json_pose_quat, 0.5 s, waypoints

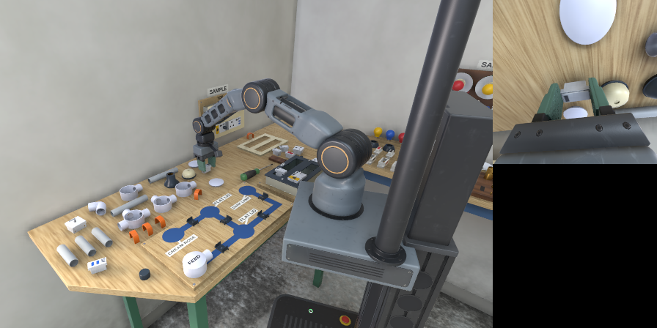R 596 -248 42, 0 0 -100, 40 92 0, 45. Base. Camera 100 751 626, 27 -84 -46, -95 -30 0
{"arm": {"position": [0.596, -0.248, 0.042], "rotation": [0.001, 0.206, 0.979, 0.000], "gripper": 0.045}, "base": [0.000, 0.000, 0.000]}

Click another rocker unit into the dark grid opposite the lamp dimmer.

{"arm": {"position": [0.537, -0.257, 0.111], "rotation": [-0.001, 0.127, 0.992, -0.003], "gripper": 0.032}}
